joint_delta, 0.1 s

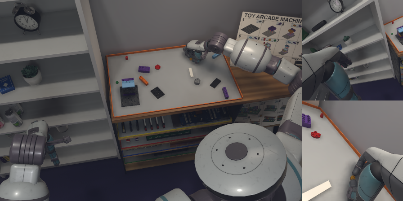R joints 119 64 -81 97 71 -55 25, 857 -372 5, 7 1 -100, 98 21 7, 5, tips 24 40 133, 26 77 135, 9 54 93. L joints 52 92 22 120 91 -90 31, 561 473 275, 0 0 -100, -100 0 0, 119, tips 21 14 152, 30 -130 154, 6 -130 154. Torso joints 268. Camera 28 340 1183, 49 -26 -83, -47 -88 0

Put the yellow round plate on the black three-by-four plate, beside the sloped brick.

R500499500499500500499498t500502500i500498500m500500500
